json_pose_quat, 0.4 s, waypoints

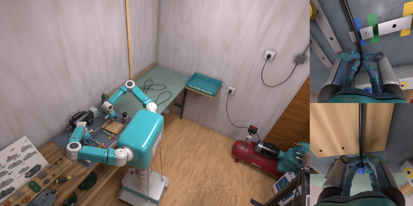R 426 -191 911, -3 -22 -97, 56 -81 17, 14, tips 0 -10 122, 11 0 122, 0 17 124, -18 0 124. L 493 142 896, 0 1 -100, -94 -35 0, 10, tips 0 12 122, 11 0 123, 0 -11 122, -11 0 122. Base. Camera -398 835 2226, 27 -71 -65, -92 -38 4
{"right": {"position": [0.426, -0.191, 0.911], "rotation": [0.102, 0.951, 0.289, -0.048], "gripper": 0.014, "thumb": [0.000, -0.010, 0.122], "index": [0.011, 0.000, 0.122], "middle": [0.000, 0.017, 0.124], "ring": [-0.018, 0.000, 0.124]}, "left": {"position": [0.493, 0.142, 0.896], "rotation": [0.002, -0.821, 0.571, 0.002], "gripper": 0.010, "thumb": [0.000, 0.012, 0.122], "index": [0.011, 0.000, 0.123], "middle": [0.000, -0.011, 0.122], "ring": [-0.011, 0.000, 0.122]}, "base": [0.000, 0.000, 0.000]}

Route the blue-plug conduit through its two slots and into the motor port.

{"right": {"position": [0.426, -0.191, 0.908], "gripper": 0.000, "thumb": [0.000, 0.011, 0.108], "index": [-0.020, 0.000, 0.099], "middle": [0.000, -0.020, 0.097], "ring": [0.019, 0.000, 0.097]}, "left": {"position": [0.492, 0.143, 0.892], "gripper": 0.000, "thumb": [0.000, 0.004, 0.118], "index": [-0.002, 0.000, 0.115], "middle": [0.000, 0.003, 0.115], "ring": [0.003, 0.000, 0.115]}}
